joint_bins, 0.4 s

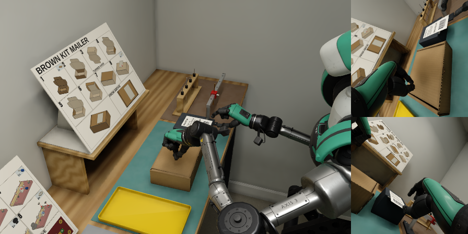R joints -25 -2 -3 131 -27 -12 19, 459 -203 112, 81 -10 -58, 59 2 81, 17, tips 15 25 125, 15 69 125, 6 44 74, -10 40 66, -22 39 60. L joints 66 43 -71 109 42 -58 24, 532 58 116, 24 7 -97, -74 66 -13, 0, tips 15 -38 125, 17 -51 125, 6 -43 75, -10 -41 66, -21 -39 60. Torso joints 304. Base. Camera 205 873 871, 31 -77 -56, -93 -38 1

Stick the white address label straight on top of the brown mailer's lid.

126 119 128 127 123 134 126 45 128 128 128 128 128 128 128 128 128 128 128 128 128 128 128 128 129 128 129 128 128 128 0 130 107 118 132 150 116 128 128 125 128 128 126 128 128 126 128 128 128 128
